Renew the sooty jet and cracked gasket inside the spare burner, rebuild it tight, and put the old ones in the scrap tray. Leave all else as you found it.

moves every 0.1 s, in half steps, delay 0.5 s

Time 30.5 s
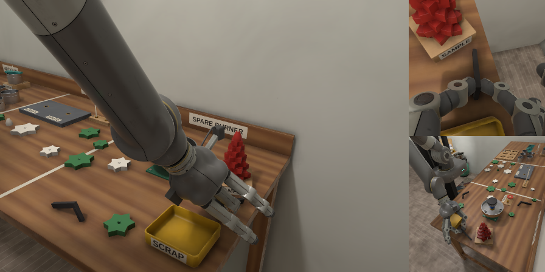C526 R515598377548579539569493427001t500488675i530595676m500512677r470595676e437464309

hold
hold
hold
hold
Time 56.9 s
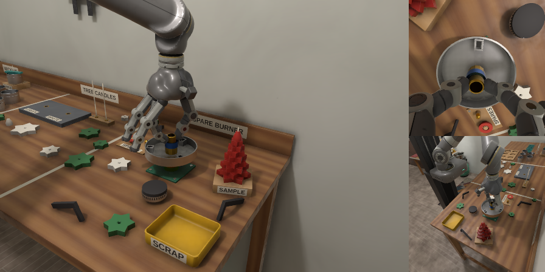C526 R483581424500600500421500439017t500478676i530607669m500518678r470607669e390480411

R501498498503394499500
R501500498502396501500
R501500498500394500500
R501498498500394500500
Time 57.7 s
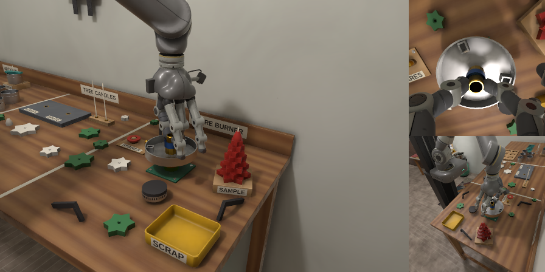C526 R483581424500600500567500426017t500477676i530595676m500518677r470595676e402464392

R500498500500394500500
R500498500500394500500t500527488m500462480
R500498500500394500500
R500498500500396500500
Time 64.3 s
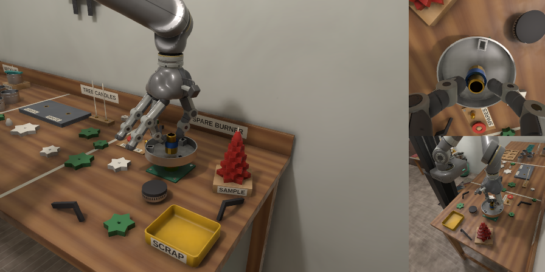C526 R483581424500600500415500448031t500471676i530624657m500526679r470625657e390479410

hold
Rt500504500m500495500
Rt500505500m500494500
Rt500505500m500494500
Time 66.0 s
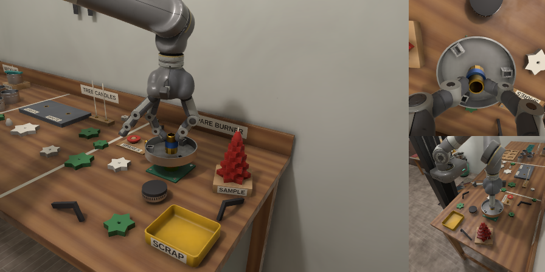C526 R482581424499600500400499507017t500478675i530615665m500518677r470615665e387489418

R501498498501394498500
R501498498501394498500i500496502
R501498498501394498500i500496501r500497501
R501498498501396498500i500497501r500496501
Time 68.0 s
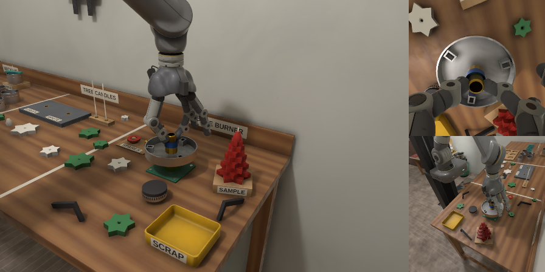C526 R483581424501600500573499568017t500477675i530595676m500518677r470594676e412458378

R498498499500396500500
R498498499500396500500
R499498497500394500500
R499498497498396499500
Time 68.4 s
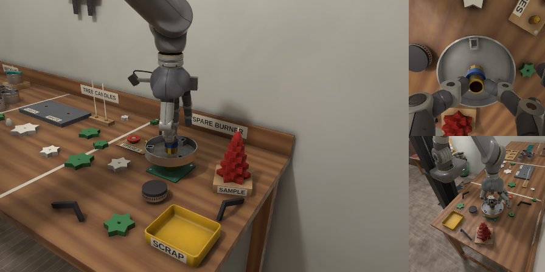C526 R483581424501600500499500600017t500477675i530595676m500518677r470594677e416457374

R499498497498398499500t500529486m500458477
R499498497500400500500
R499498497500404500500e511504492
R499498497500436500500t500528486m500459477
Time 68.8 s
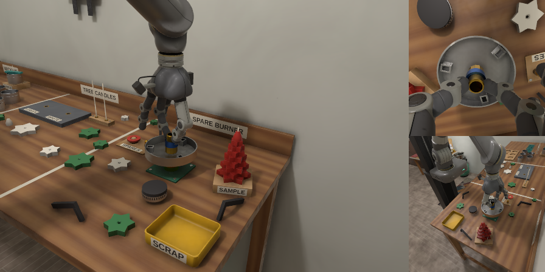C526 R482581424500600500427500568017t500478675i530595676m500518677r470594677e420457369

R499498497500476500500
hold
hold
Rt500517493m500474489
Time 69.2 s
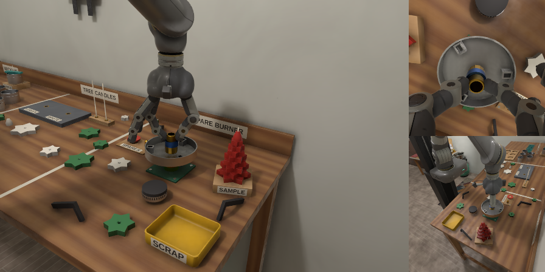C526 R482581424500600500400500494017t500478675i530595676m500518678r470594677e423457365

Rt500503499m500495499
Rt500499500m500501500
Rt500498500m500502500
Rt500497499m500502499
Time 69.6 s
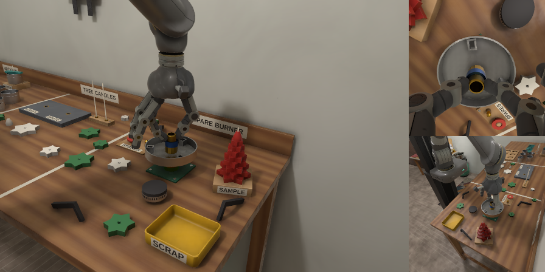C526 R482581424499600500406499466017t500478675i530595676m500518678r470594677e424457365

Rt500495500i500506497m500505500r500506497
Ri500517491r500516491
Rt500498500i500520489m500504500r500520489
R497502501500516500500i500519488r500520488
R497502501500558500500i500514490r500514490
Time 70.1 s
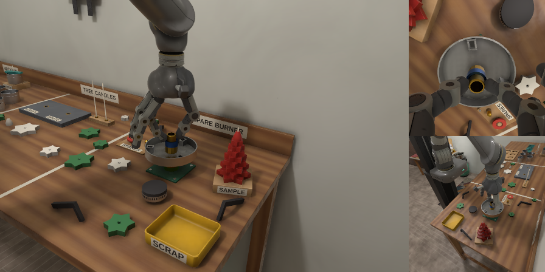C526 R483580424500600500406500466022t500476676i530595676m500521678r470594677e424457365

R497500501500594500500i500509493r500509493
R497498501500604500500i500505495
R498500499500604500500r500504496
R498500499500604500500i500502498
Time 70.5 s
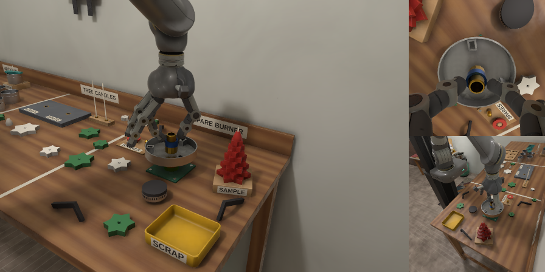C526 R483580424500600500406500466030t500472675i530609669m500526678r470608669e424457365

R498500499500604500500i500505496
R500500500500606500500i500505496r500501499
R500500500500606500500
R498500499500604500500
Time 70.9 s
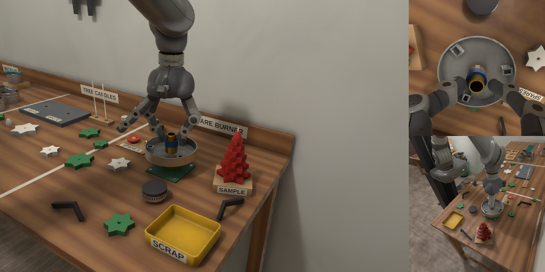C526 R483581424500600500404500526031t500472675i530623659m500527678r470622659e421457367

R498500499500604500500
R498500499500604500500e484506530
R500500500500604500500
R498500499500604500500
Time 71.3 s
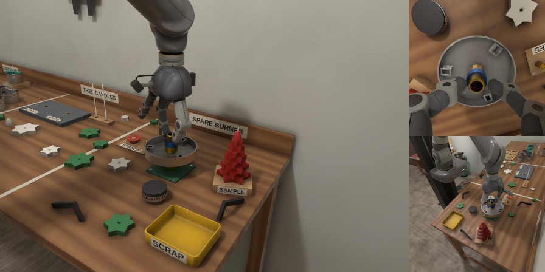C526 R483581424500600500453500588031t500472675i530624658m500527678r470624657e418457371

R499500497500604500500
R499500497500606500500
R499500497500608500500
R499500497500608500500
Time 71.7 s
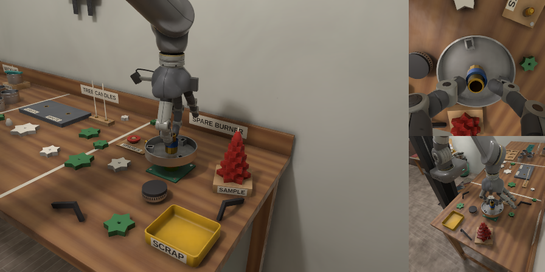C526 R483581424500600500533500594031t500472675i530623658m500527678r470624657e415458376

R497500496500610500500
R497500498500610500500
R497500498500610500500e474518538
R497500496498610499500
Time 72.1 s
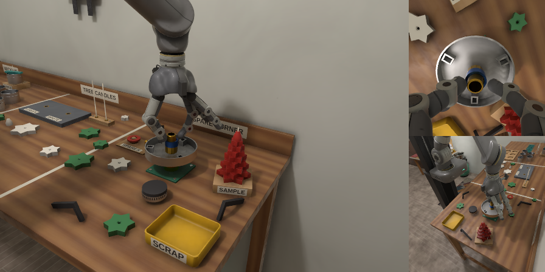C526 R483581424500600500591500540031t500472675i530623658m500527678r470624657e411459381

R498500499498610499500
R498500499500608500500
R497502498500608500500
R497502498501610498500
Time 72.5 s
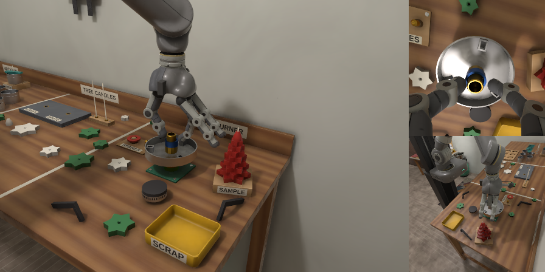C526 R483581424500600500590500457031t500472675i530623658m500527678r470624657e406461386

R496500500501610498500
R496500500500610500500
R498500499499610502500
R500500500500578500500
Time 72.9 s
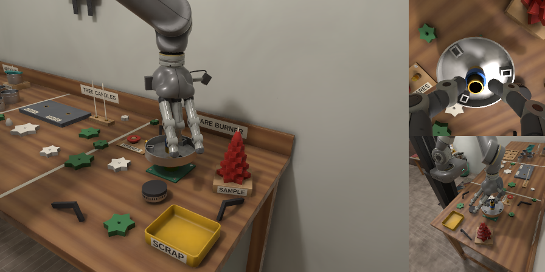C526 R483581424500600500527500404031t500472675i530623658m500527678r470624657e400465394

R498502499500532500500
R497502496500506500500
R499500497
Rm500499500
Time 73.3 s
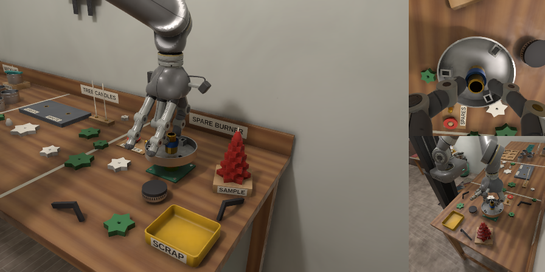C526 R483581424500600500444501417031t500472675i530623658m500527678r470624657e393472404

Rt500508500m500491500
Rt500503499i500501499m500493498r500500501
Rt500516495i500498502m500476491r500495505
Rt500502500i500501499m500496499r500499500
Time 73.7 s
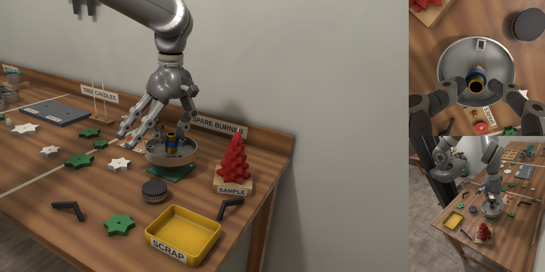C526 R483581424500600500419500442031t500472675i530623658m500527678r470624657e391477408

Rt500515495i500499500m500477491r500498502
Rt500527487i500497503m500460478r500497502
Rt500535482i500493505m500451469r500494504
Ri500493505r500493506
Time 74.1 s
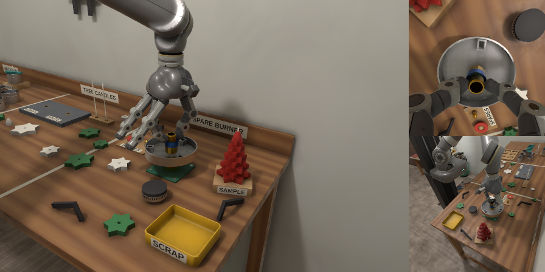C526 R483581424500600500419500441022t500475675i530623659m500521677r470625657e391477408

R498498499500488500500i500492506m500451469r500495503
R498498499500468500500i500492505r500498501
R499498497500440500500i500492505r500496502
R499498497501412498500r500493504
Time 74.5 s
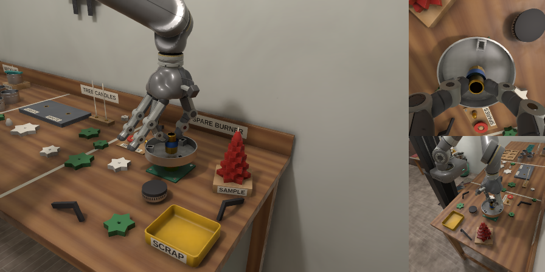C526 R483581424500600500419500441018t500477675i530618663m500518677r470617663e391477408

R499498497501398498500i500493504r500492504
R499498497500394500500r500493504
R501498498500392500500i500495503r500493503
R501498498503392499500i500497501r500494503
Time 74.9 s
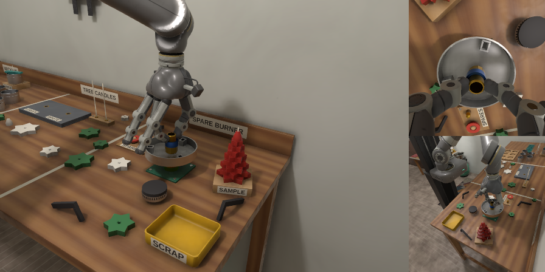C526 R483581424500600500431500428017t500478675i530608670m500518677r470609669e392475407

R501498498503394499500
R501498498500394500500
R501498498500394500500i500496501r500498501
R501498498500394500500
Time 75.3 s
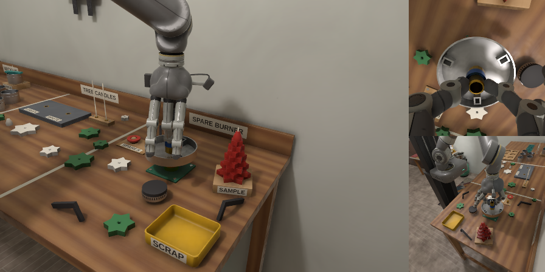C526 R483581424500600499502499400017t500478675i530601674m500518677r470601674e397468398

R501498498502394501500e522492478
R501498498502394501500
R501498498500394500500
R501498498500394500500
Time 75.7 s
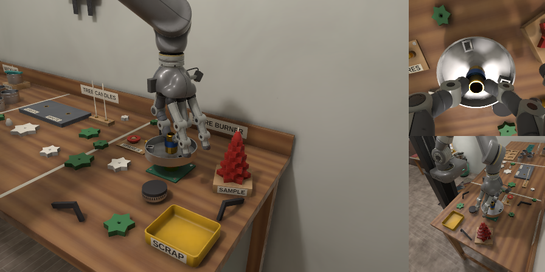C526 R483581424500600499576499435017t500478675i530598675m500518677r470596676e404462389

R501498498500394500500
R501498498500394500500
R500498500500394500500
R500498500500394500500
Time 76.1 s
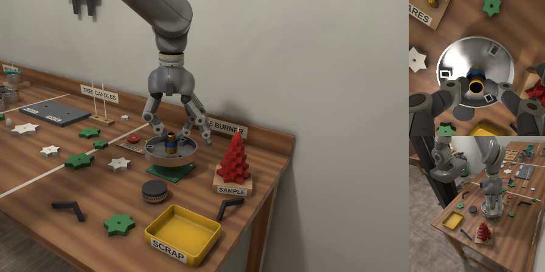C526 R483581424500600500599500512017t500478675i530594676m500518677r470595676e408460383

R500498500499392502500
R500498500499392502500
R500498500500394500500
R500498500500398500500
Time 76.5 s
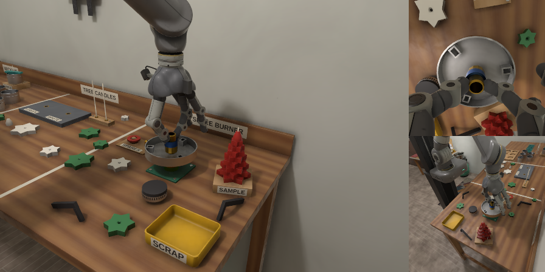C526 R483581424501600500558500581017t500478675i530594676m500518677r470595676e413458377

R500498500500400500500
R500498500500400500500e511502492
R498498499498398499500
R497500496498398499500
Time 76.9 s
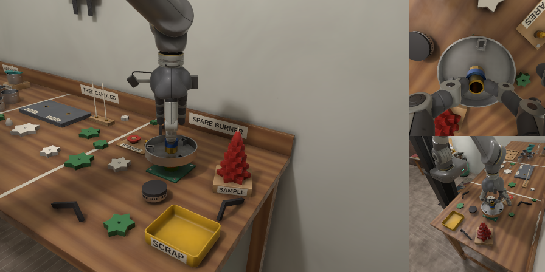C526 R483581424500600500479500598017t500478675i530594676m500518677r470595676e417457373

R499500497500398500500
R499500497500398500500
R499500497500412500500
R499498497500452500500
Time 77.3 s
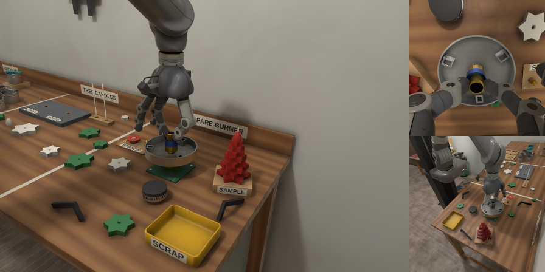C526 R483580424500600500416500554017t500478674i530594676m500518677r470595676e420457369

R498494499501486498500
R498494499
R498494499
hold
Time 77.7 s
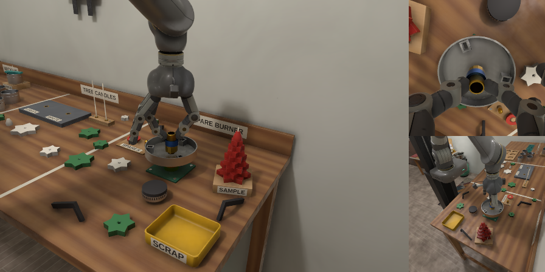C526 R482580424500600500402500479017t500478674i530594676m500518677r470595676e423457366

hold
R497488498
R498476499
R500464500500504500500
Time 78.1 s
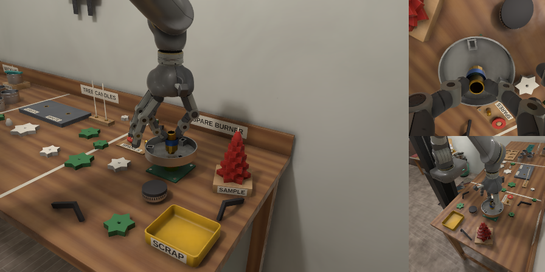C526 R483580424500600500406500466017t500478674i530594676m500518677r470595676e423457364

R505458503500508500500
R522468510500524500500
R542484519500544500500
R568496531500568500500
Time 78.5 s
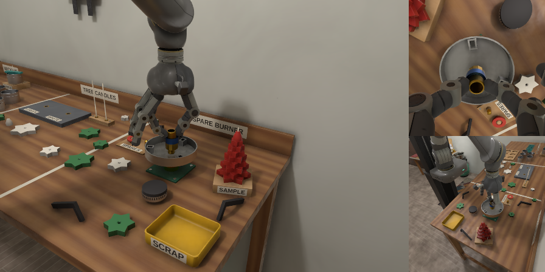C526 R483578424501600500406501466017t500478674i530594676m500518677r470595676e423456364

R585500540500586500500
R596502546500598500500
R597506547501600498500
R582522538501584498500
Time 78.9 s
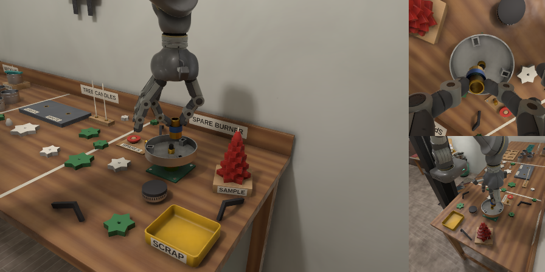C526 R486570426501600500402501480017t500478674i530594676m500518677r470595676e421456363

R561542529501564498500
R539564517501540498500
R518580508502520497500
R506576501502508497500e513532521
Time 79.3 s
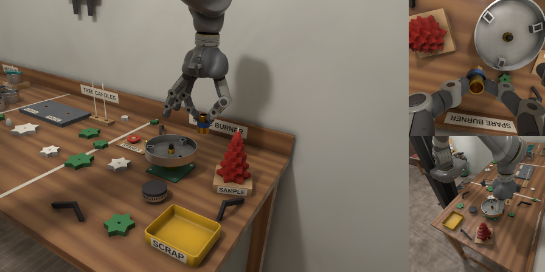C526 R506570435500600499411500546017t500478674i530594676m500518677r470595676e432466374

R498564499
R497546498
R497528496
R497512496
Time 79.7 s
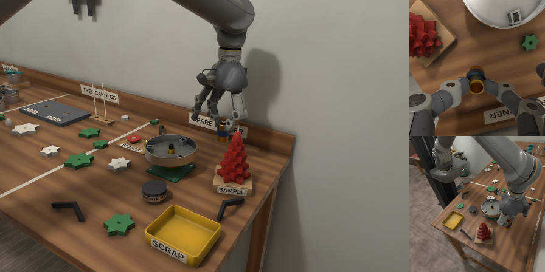C526 R518582441499600499439500579017t500478674i530594676m500518677r470595676e442480385

hold
hold
R498502499t500526488m500462479
R498504499t500509497m500486495
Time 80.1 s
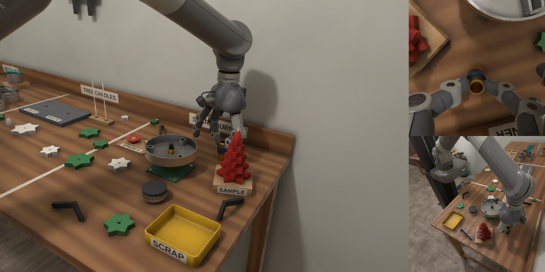C526 R519595441500600499440501580017t500478674i530594676m500518677r470595676e444486388

Rt500499500m500501500
R497502501t500498500m500502500
R497500501t500497500m500502500
R497496501t500497500m500503500
R498482499t500493500i500514493m500507500r500514492
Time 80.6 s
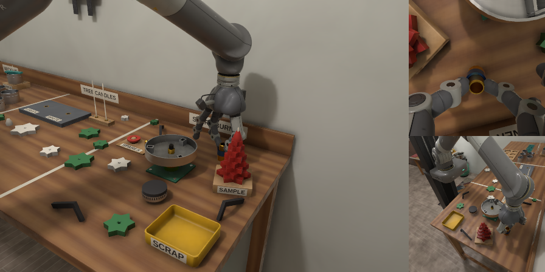C526 R519595441501600500440501580017t500478674i530594676m500519677r470595676e445486388

R498464499t500492501i500520489m500507501r500519489
R497438496t500494501r500520488
R494420494500504500500t500499501i500514490r500517488
R479424488502516501500i500511492r500511491
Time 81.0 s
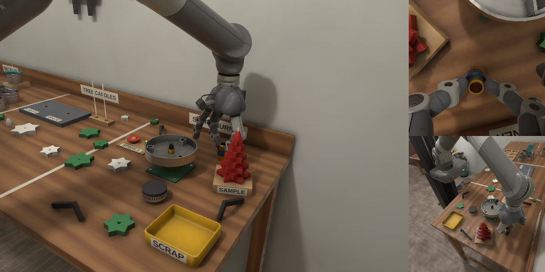C526 R519595441500600500440501580023t500474675i530594676m500521677r470595676e445486388

R458442481502532501500i500509493r500507494
R432466469503554504500i500506495r500504497
R410484459503572502500
R399494451503582502500
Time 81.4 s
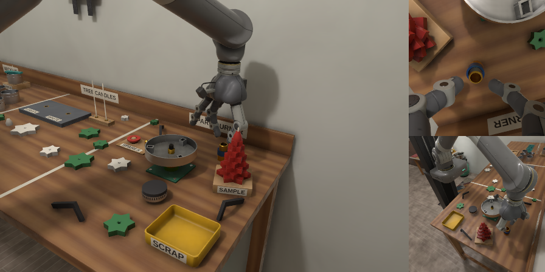C526 R519585441501600500440501580037t500467676i530613666m500528678r470615665e443483387

R396498449506584501500
R410500457504574500500
R430502466502558501500
R458514481501534503500
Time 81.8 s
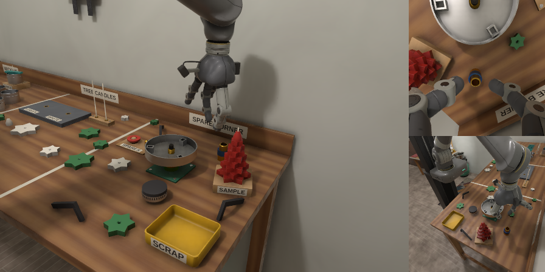C526 R507575436500600502469498595036t500469676i530623658m500528678r470625657e434471382

R480528491501516503500
R493534496500506500500
R497534498
R497520498
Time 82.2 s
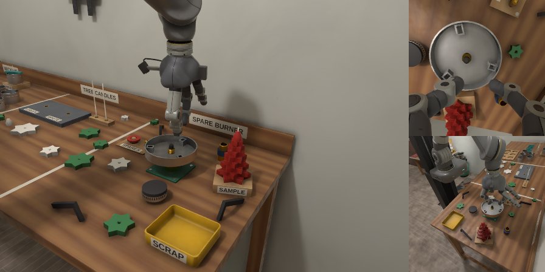C526 R487574426503600506528493596036t500469676i530624657m500528678r470625657e416457373

hold
hold
hold
R498514499t500504500m500497500
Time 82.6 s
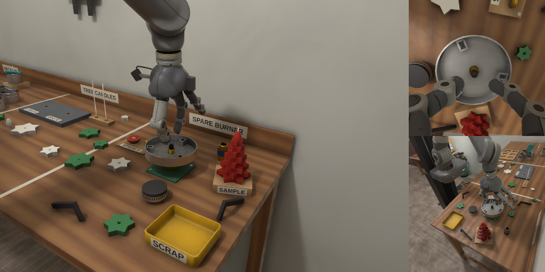C526 R483580424503600506540493592036t500469676i530624657m500528678r470625657e412456372

R498528499t500505499i500499501m500494499e508512523
R498530499t500516495i500495504m500476492r500497503
R497524501t500504499i500500501m500494499r500499500
R498514499500500500500t500514495i500496503m500482493r500498502
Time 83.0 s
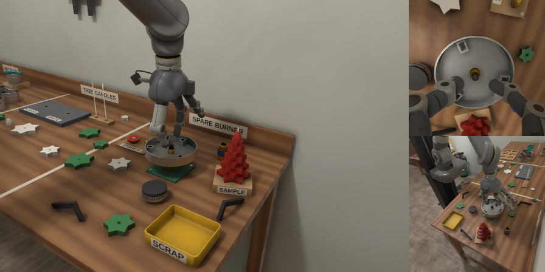C526 R483582424503600506539493592036t500469676i530624657m500528678r470625657e413456373

Rt500496502i500503498m500511504r500502498
Rr500502498
Rt500493503m500513504
Rt500501502m500499502
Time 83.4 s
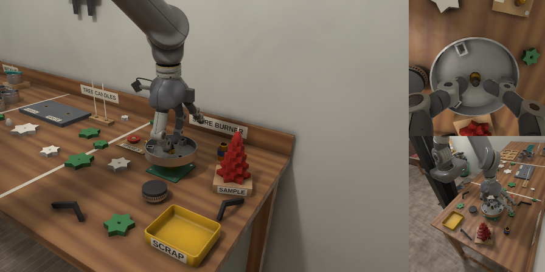C526 R483587424503600506539493592014t500478674i530622659m500515674r470623658e414458376

hold
Rt500505500m500494500
Rt500506499m500493499
Rt500506499m500493499
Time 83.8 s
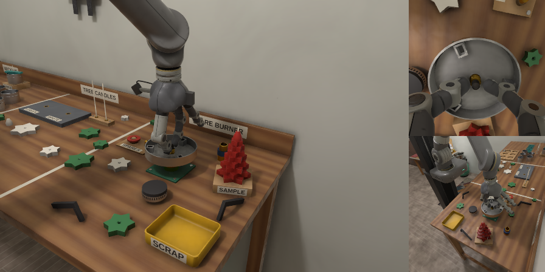C526 R483588424503600506539493592021t500477675i530625657m500522677r470622660e415458377

Rt500505500
Rt500499500m500495500
Rt500504498i500499501m500493497r500503497
Rt500510496i500495504m500485493r500499500
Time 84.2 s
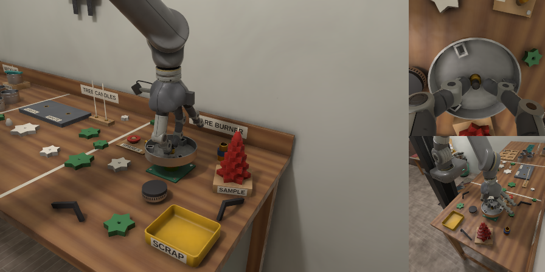C526 R483588424503600506539493592016t500479676i530625657m500519679r470620661e415458376

Rt500515494i500491507m500480490r500496503
R498498499i500492506r500494504
R498488499t500515494i500492506r500496503
R499476497t500514494i500492505r500498502
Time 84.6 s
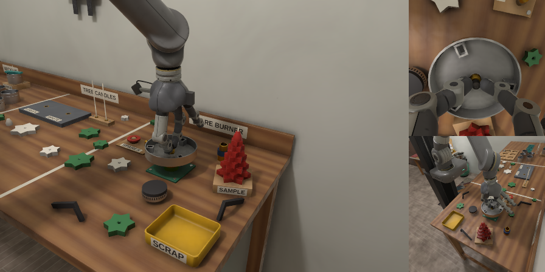C526 R483588424503600506539493592009t500481676i530625657m500514679r470620661e415458376

R500460496500504500500i500492505m500480491
R501446489500510500500i500492505r500500499
R506428469500524500500i500492505r500499500
R511418447500542500500i500492505r500496502
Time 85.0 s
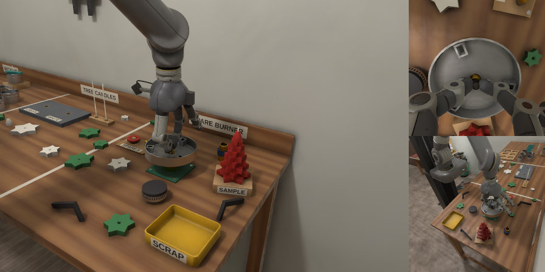C526 R483588424503600506539493592006t500483675i530616664m500512677r470610669e415458376

R518428418500564500500i500491504r500492504
R525450397499584502500
R530476384499596502500i500495502r500493504
R532498376500602500500r500494503
